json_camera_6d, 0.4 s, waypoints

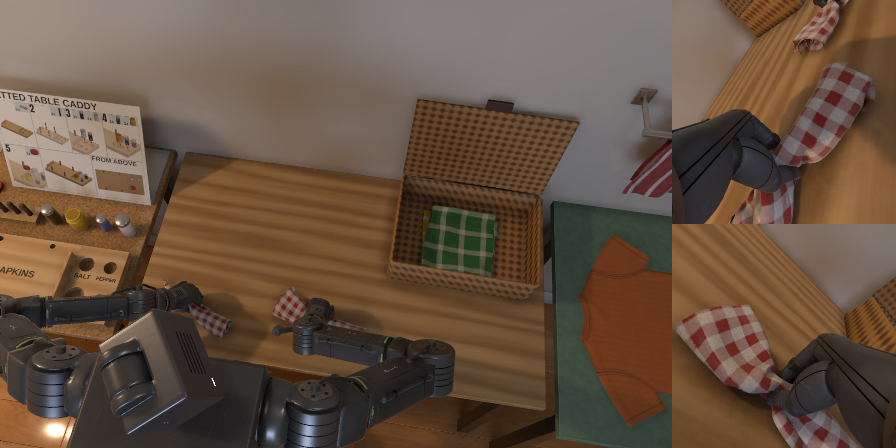R -54 245 1451, -1 45 89, 24 -86 44, 0, tips 14 29 105, 18 42 105, 3 42 106, -11 39 102, -24 40 92. L -372 218 1463, 0 45 89, -76 58 -30, 0, tips 14 -31 104, 18 -43 106, 6 -42 105, -10 -39 103, -23 -40 92. Base. Camera 1420, 1 -45 -89
{"right": {"position": [-0.054, 0.245, 1.451], "rotation": [-0.970, -0.221, 0.105, 0.244, -0.864, 0.440], "gripper": 0.000, "thumb": [0.014, 0.029, 0.105], "index": [0.018, 0.042, 0.105], "middle": [0.003, 0.042, 0.106], "ring": [-0.011, 0.039, 0.102], "little": [-0.024, 0.040, 0.092]}, "left": {"position": [-0.372, 0.218, 1.463], "rotation": [0.651, 0.679, -0.339, -0.759, 0.581, -0.295], "gripper": 0.000, "thumb": [0.014, -0.031, 0.104], "index": [0.018, -0.043, 0.106], "middle": [0.006, -0.042, 0.105], "ring": [-0.010, -0.039, 0.103], "little": [-0.023, -0.040, 0.092]}, "base": [0.000, 0.000, 0.000]}

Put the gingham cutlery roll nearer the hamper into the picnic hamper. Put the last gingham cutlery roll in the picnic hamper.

{"right": {"position": [-0.054, 0.239, 1.440], "rotation": [-0.970, -0.221, 0.105, 0.244, -0.864, 0.440], "gripper": 0.000, "thumb": [0.017, 0.066, 0.084], "index": [0.015, 0.021, 0.094], "middle": [0.005, 0.030, 0.099], "ring": [-0.011, 0.039, 0.102], "little": [-0.024, 0.040, 0.092]}, "left": {"position": [-0.372, 0.212, 1.452], "rotation": [0.651, 0.679, -0.339, -0.759, 0.581, -0.295], "gripper": 0.000, "thumb": [0.018, -0.065, 0.085], "index": [0.016, -0.022, 0.095], "middle": [0.004, -0.032, 0.099], "ring": [-0.010, -0.039, 0.102], "little": [-0.023, -0.040, 0.092]}, "base": [0.000, 0.000, 0.000]}
